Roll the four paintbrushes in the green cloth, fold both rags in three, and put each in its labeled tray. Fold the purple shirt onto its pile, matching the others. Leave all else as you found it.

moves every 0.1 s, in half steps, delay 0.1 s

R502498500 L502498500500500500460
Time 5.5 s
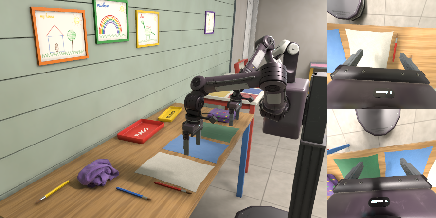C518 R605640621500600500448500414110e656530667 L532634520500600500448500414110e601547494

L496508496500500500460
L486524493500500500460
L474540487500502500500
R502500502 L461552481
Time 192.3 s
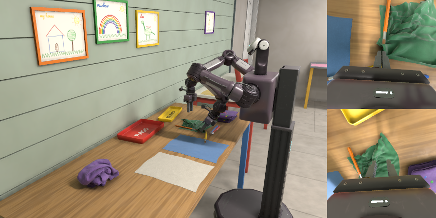C518 R548655718500600501559499581029e618558735 L564674670455585527549498587002e548566625

L522498489 B511500500
L518498489 B509500500
L516500489 B508500500
L512500494 B506500500
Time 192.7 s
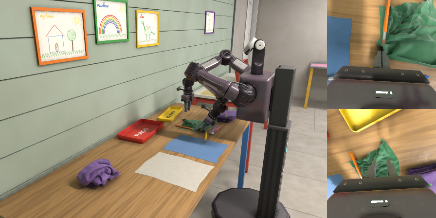C518 R544655721500600501559499580029e614558737 L564673670455585527549498587002e545566631

hold
L504498498
hold
hold
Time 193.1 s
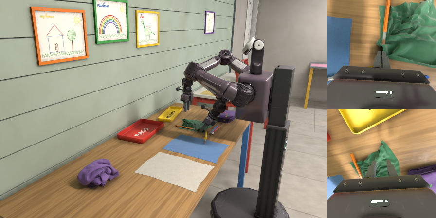C518 R543655721500600501559499581029e612558738 L564673670455585527549498587002e544566633

hold
hold
hold
hold
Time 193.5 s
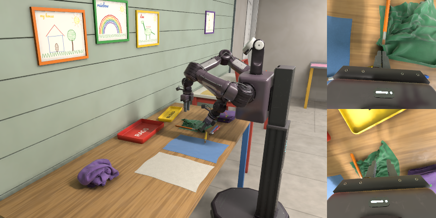C518 R543655721500600501559499580029e612558738 L564673670455585527549498587002e544566633

R483512469
R464526441
R455532428
R455530430
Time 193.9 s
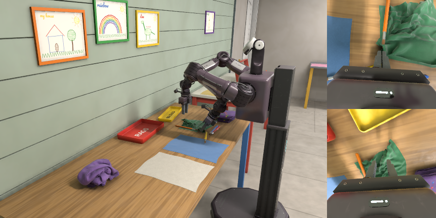C518 R538659713500600501559499580029e608561734 L564673670455585527549499587002e544566633

R457530429
R460528435498498502500
R476516459
hold
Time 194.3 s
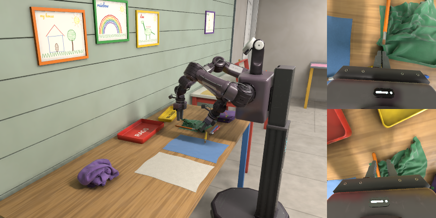C518 R529666698500600500559500581029e598568721 L564673670455585527549498587002e544566633

hold
hold
hold
hold
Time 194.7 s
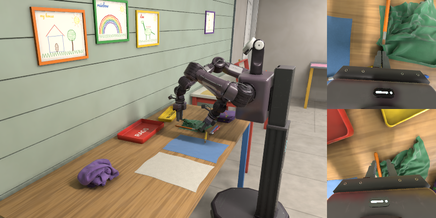C518 R529666698500600500559500581029e597569720 L564673670455585527549498587002e544566633

R492510494500496500500
R486522489500492500500
R486530487500490500500e481536479
R488530490500492502500e483536483
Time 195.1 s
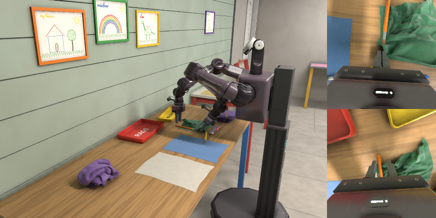C518 R526669696500600500555500583029e595571718 L564673670455585527549498587002e544566633

R496532494e488534490
R502532498e490538498
R502520500500500500500e494526498
Re496512494
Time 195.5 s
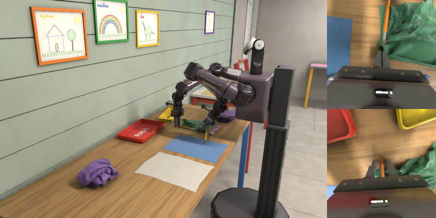C518 R525676695500600500553500585029e593579716 L564673670455585527549498587002e544566633

hold
hold
hold
hold
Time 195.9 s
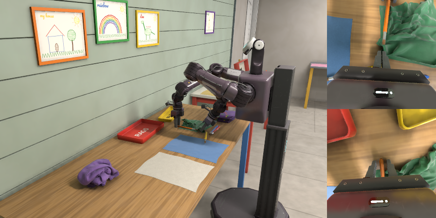C518 R525676695500600500553500585029e593580716 L564673670455585527549498587002e544566633

R504498502
hold
hold
hold
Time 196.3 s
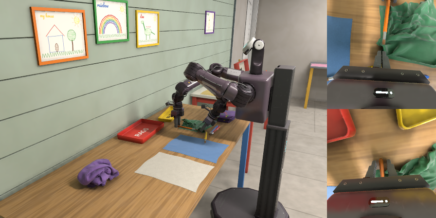C518 R525676695500600500553500585029e593580716 L564673670455585527549498587002e544566633

R502498500500500500494
hold
R504498500
R504498500500500500494
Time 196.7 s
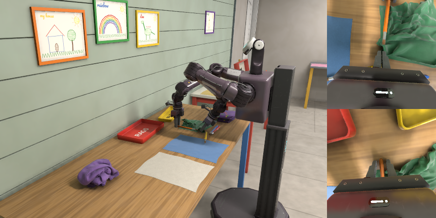C518 R525676695500600500553500585023e593580716 L564673670455585527549498587002e544566633

R504498500500500500494
R502498500500500502494
R502498500500500502494
R504498502500500500494
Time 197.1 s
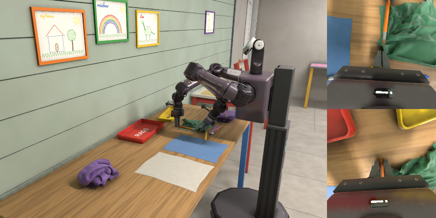C518 R525676695500600500553500585012e593579717 L564673670455585527549498587002e544566633

R504498502500500500496
R502498500
R502498500500500500496
hold
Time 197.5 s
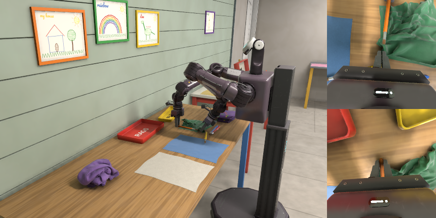C518 R525676695500600500553500585012e593579717 L564673670455585527549498587002e544566633

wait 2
R498498502
R494496506
R490496508
R486494511
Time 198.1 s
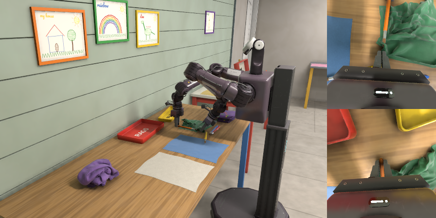C518 R524676696500600500553500585012e593580716 L564673670455585527549498587002e544566633

R484494511
R484494513
R484494511e491524476
R486494513e491528478
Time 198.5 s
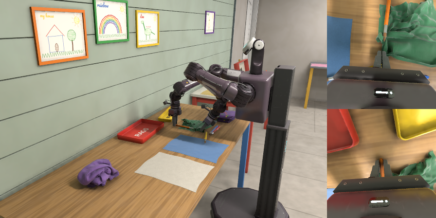C518 R520675698500600500553500585012e592581713 L564673670455585527549498587002e544566633

R488494510e493520476
R490494508
R492494506
R494496504
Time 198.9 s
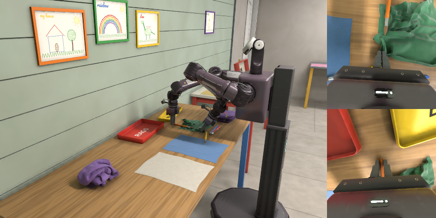C518 R516674701500600500553500585012e590585709 L564674670455585527549498587002e544566633

R500498504
hold
R504498502
hold
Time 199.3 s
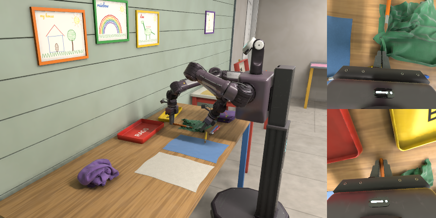C518 R515674701500600500553500585012e590586707 L564673670455585527549498587002e544566633

hold
hold
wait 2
R508500502
hold
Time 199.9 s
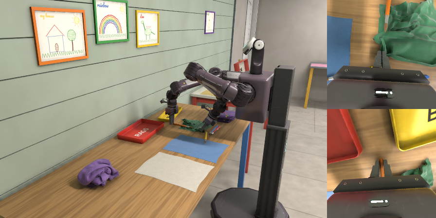C518 R515674701500600500553500585012e590586707 L564673670455585527549498587002e544566633

hold
hold
R508474500
R512450502500502500500
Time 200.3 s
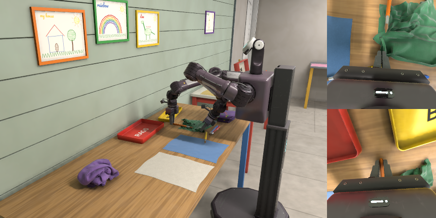C518 R516674702500600500553500585012e590585708 L564674670455585527549498587002e544566633

R523440515500508500500
R533446529500516500500
R538462545500524500500
R542480555500530498500
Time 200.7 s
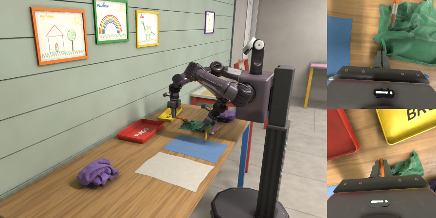C518 R520662706499600500560500580012e593577715 L564673670455585527549498587002e544566633

R544490556500532498500
R544490556500532500500e532486559
R544490556500532500500e534480551
R544492556500534500500e534486549
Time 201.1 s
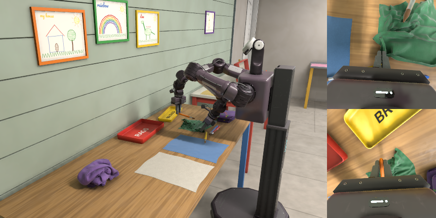C518 R529659719500600500578500563012e600572730 L564674670455585527549498587002e544566633

R542490555500534500500
R542490555500532500500
R540490555500532500500
R542490555500532498500e537492535
